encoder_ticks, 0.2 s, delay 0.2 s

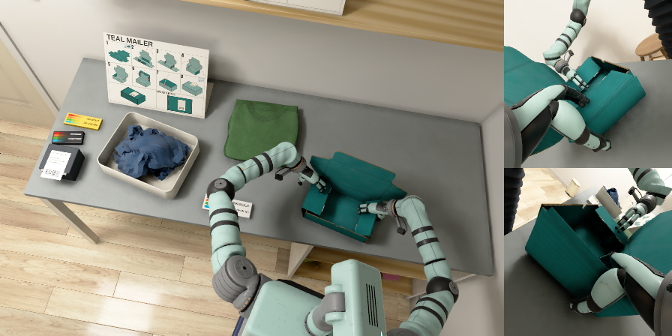R joints 59 37 -48 68 116 -80 -39, 549 -120 26, 0 0 -100, 2 100 0, 53, tips 13 8 104, 17 73 105, 4 73 106. L joints 66 48 -62 71 142 -70 -54, 547 130 78, 0 -20 -98, 2 98 -20, 71, tips 13 2 104, 18 -80 105, 3 -82 105. Torso joints 244. Base. Camera -124 168 1496, 41 13 -90, 39 -92 5
2715,2471,1501,2822,3367,1140,1602,53,13,8,104,17,73,105,4,73,106,2798,2599,1346,2859,3659,1250,1429,71,13,2,104,18,-80,105,3,-82,105,244,0,0,2048

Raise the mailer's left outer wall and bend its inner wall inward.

2729,2476,1500,2830,3374,1129,1621,48,14,10,105,17,71,105,4,72,105,2803,2590,1335,2853,3645,1252,1438,70,13,2,105,18,-81,105,2,-80,107,244,0,0,2048
